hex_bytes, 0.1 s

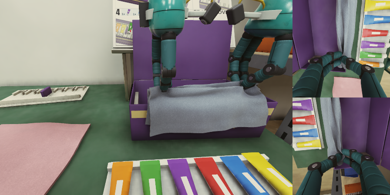R 214 78 248, -5 100 8, -4 -8 100, 0, tips 0 -6 142, 12 9 145, -12 10 146. L 35 78 232, 4 100 7, 2 7 -100, 0, tips 0 7 143, 12 -6 145, -12 -7 146. Base. Head 23 25. Camera 215, 0 42 91, 100 0 0

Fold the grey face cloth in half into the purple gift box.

7F48908B27917FD7F9FFF8008008008007F27FF8008008007F37738B186680380BFFF800800800800800800800800800800800800800800
